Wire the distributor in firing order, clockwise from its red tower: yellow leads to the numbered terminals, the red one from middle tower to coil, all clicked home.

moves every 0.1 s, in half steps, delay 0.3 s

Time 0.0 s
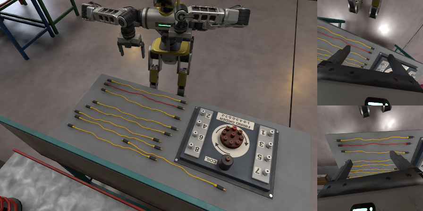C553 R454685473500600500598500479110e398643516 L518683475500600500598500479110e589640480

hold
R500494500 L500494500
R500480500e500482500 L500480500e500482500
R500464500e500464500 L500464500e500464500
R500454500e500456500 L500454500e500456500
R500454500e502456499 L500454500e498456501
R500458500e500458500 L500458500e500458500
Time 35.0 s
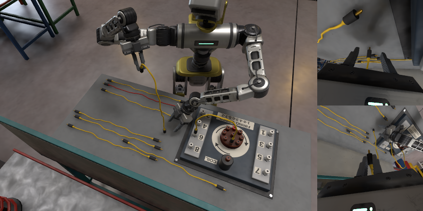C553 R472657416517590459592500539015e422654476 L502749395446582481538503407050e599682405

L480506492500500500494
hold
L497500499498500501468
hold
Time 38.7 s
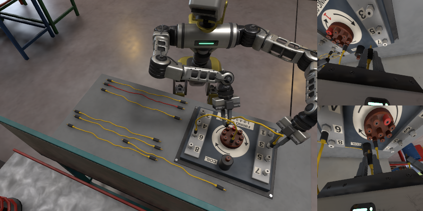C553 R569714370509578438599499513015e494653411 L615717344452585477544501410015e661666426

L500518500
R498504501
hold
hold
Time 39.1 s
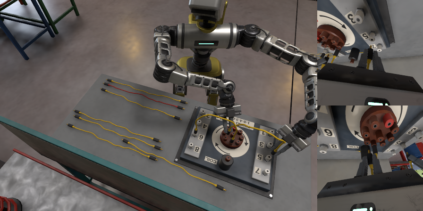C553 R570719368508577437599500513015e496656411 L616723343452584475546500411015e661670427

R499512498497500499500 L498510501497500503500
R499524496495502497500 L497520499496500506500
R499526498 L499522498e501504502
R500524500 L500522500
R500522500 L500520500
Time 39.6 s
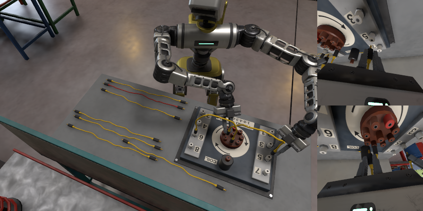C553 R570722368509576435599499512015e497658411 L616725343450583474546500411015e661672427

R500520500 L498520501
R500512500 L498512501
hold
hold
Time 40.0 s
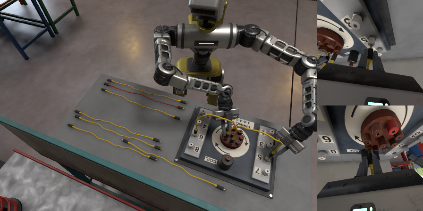C553 R570726368509576435599499512015e497661411 L616729343450582474546500411015e661672427

R499516498 L500518500
R499528498 L500530500
R499530498 L498534501
R499532498 L498534501
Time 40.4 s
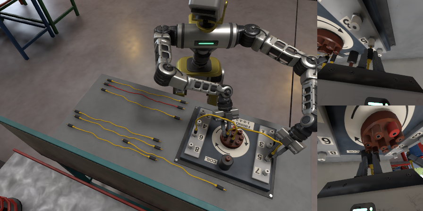C553 R570727368509575435599499512015e497662411 L616730343449582473546499411015e661673427

R499532498 L498538501
hold
R499520498 L498526501
R499508498e500492500 L498514501e497506497
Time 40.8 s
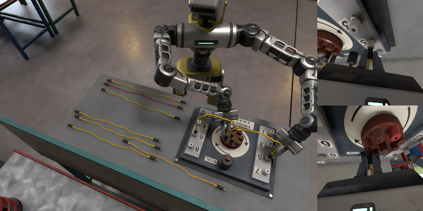C553 R570729368509574433599499512015e498664411 L616731343449581472546498411015e661674427

R499502498 L498508501e497498497
R499498498 L498504501e499490496
R499496498 L498502501
hold
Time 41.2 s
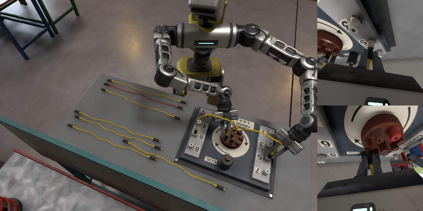C553 R570729368509575434599499512015e498662411 L616731343449582473546499411015e661674427

hold
hold
hold
hold
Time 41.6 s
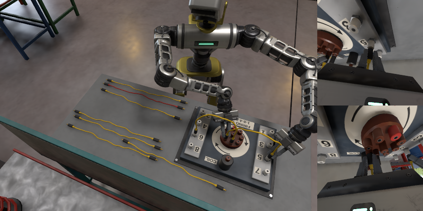C553 R570729368509576435599499512015e498662411 L616731343449582473546499411015e661673427

hold
L498514501
L498524501
L498532501
L498538501
L498540501
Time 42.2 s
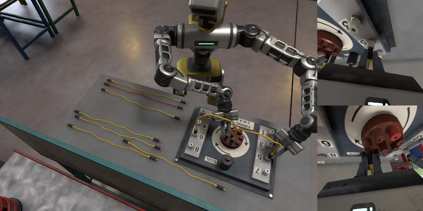C553 R570729368509576435599499512015e498662411 L616731343449582473546499411015e661673427

hold
hold
L498530501
L498520501
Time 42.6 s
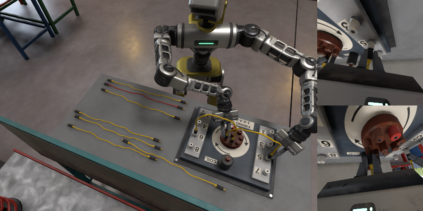C553 R570729368509576435599499512015e498662411 L616732343448581472546499411015e661674427

L498508501
L498502501
L498498501
L498496501
hold
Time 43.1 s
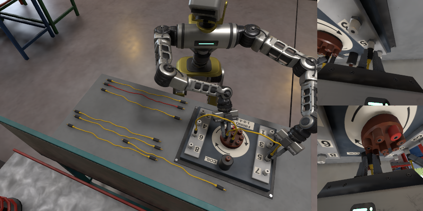C553 R570729368509576435599499512015e498662411 L616732343449581473546499411015e661674427

hold
R499504498 L498498501
R499510498500500500510 L498500501500502500510
R499506498500500500506 L498500501500502500506
R501500502
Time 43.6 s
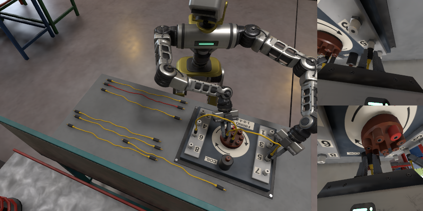C553 R570729368508576435599499512015e498662411 L616732343449582473546500411015e661674427

R501496502
R499498503
R497490510 L505494503
R496478520 L510484505
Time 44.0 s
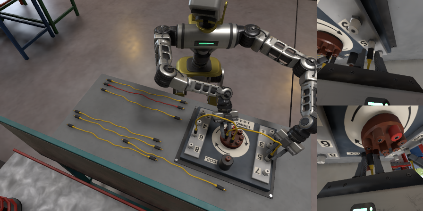C553 R570729368508576435599499512021e498662411 L615732343449582474545499411025e661674427

R496458537 L518468511
R491442556504502501500e484456503 L527454516
R483430573513510500500e489448506 L529444522
R476428586522520501500e492452507 L525442525
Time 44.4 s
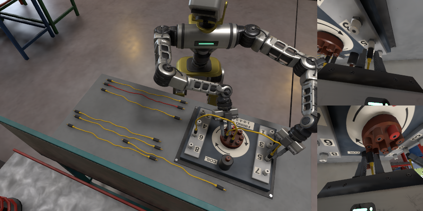C553 R569724373509576435599499512021e496659411 L618729345449582474545499411021e662673428

R464440593534532501500e487466506 L515450526
R454454594546542499500e480482505 L503462528
R445470593554546492500e459500503 L491474529501498497500
R435484590557544489500e434516504 L480480528
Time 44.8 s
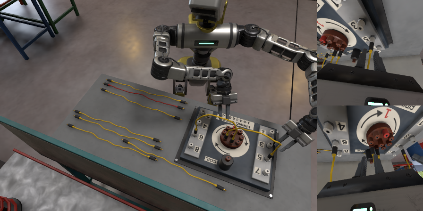C553 R565710388502583444600498501021e493649412 L623718349449582473545499411021e668668435

R421496586556538485500e406530511 L470488529
R414504582555530481500 L464492531
R405514575550518481500 L457496534
R399520568543508483500 L452500533
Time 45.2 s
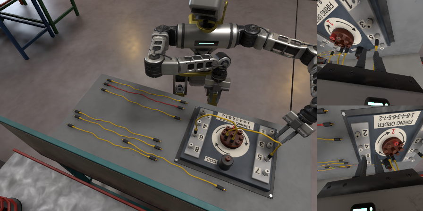C553 R552704408496598482595498469021e479652414 L620712356450583473546499411021e671666439

R393526559537496485500 L450504532502500499500
R391530552534486488500 L450504532
R391534547530478490500 L447504531
R391538546525474492500 L447506531e498494494
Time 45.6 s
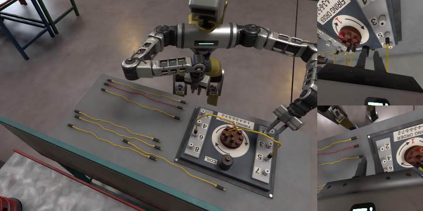C553 R527708425510598519591498459021e451663425 L609712364451583474546499411021e672666441

R388540544521470495500 L447508531e494490489
R390542544518468498500 L446506529499500498500e493494485
R392544543515468499500 L446506529e490500482
R393544545511468501500e463496584 L445504529502500499500
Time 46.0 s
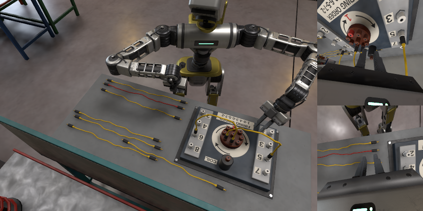C553 R506715434512592537596498474021e433670446 L598713370451583474546500411021e671664440

R392546549509470501500 L444504528
R395546552505472503500 L444504528500502500500
R396546554503472501500 L444506528
R396544554503470501500 L443504526502502499500
